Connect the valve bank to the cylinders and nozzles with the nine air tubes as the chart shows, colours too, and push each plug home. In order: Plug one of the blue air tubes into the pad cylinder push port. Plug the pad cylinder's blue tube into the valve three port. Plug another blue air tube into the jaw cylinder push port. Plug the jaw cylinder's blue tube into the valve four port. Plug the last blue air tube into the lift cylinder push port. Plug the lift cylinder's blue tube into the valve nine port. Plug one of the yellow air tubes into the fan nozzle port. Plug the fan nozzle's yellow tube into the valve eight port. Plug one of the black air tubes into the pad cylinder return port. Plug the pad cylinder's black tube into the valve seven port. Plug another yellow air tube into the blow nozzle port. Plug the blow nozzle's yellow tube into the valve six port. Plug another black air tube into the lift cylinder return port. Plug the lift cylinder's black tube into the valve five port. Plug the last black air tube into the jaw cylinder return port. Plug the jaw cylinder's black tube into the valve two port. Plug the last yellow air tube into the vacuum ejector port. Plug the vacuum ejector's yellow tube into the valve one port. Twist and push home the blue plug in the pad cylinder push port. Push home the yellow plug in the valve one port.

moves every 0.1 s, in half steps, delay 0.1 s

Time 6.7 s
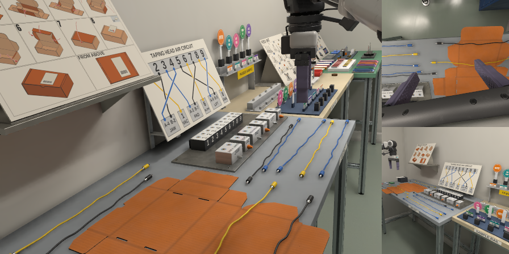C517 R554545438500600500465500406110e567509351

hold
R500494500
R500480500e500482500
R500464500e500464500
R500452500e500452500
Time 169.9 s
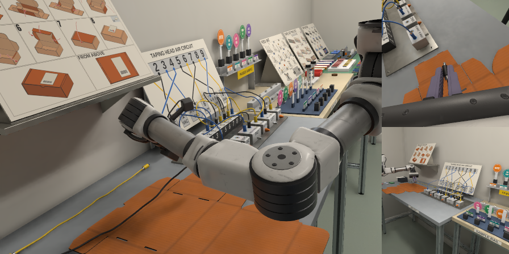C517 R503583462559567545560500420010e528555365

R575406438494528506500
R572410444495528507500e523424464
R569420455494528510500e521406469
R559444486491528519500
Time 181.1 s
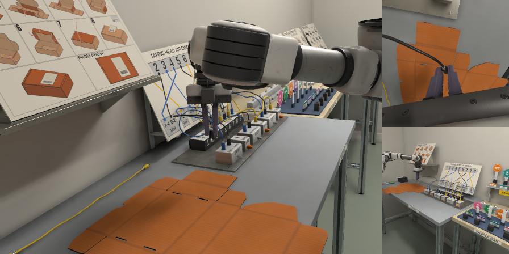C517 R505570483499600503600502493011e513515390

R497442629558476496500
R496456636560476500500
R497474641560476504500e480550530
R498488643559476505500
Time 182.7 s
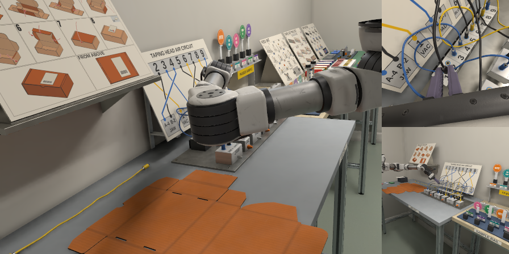C517 R504583539482570569597501524011e505544408

hold
hold
hold
R497504515
R493512532
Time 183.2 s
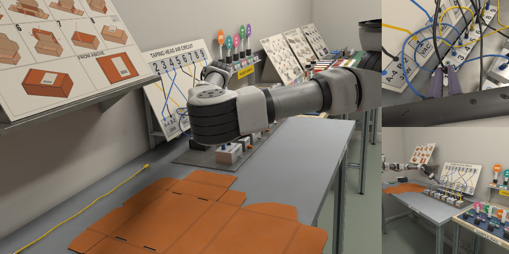C517 R504583540482570569597501525011e505544409

R491522547502500499500
R488532551
R492544537502498499500
R497552518
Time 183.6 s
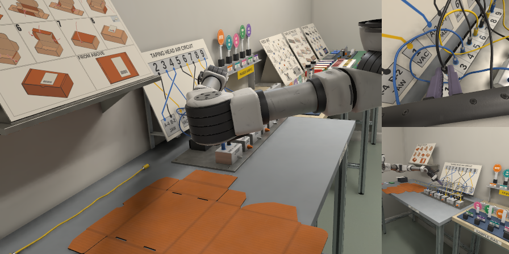C517 R502589550482570569597500525011e504548418

R498548504
R498538501
R500532500
R500528500
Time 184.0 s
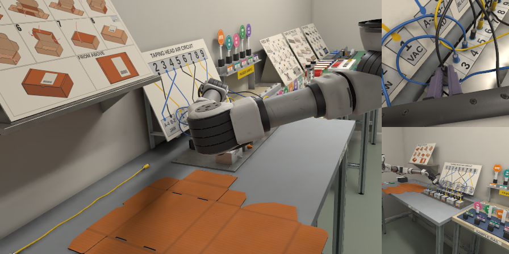C517 R502597550482569570597500525011e505553418

R500530500
R498532501
hold
R497520499
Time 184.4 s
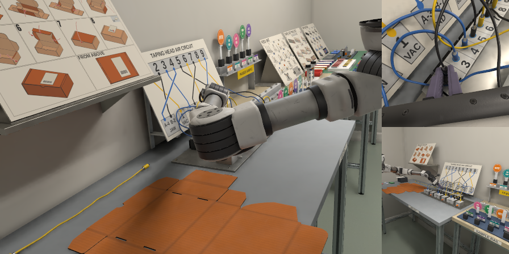C517 R502599550482568571597500525011e505556418

R497510499
R498498501
R498494501
R500494500497500499500
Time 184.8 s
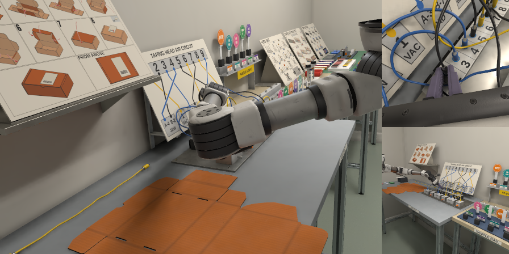C517 R502599550482570569597500525011e505554418

hold
hold
R500500500500500500500
hold
hold
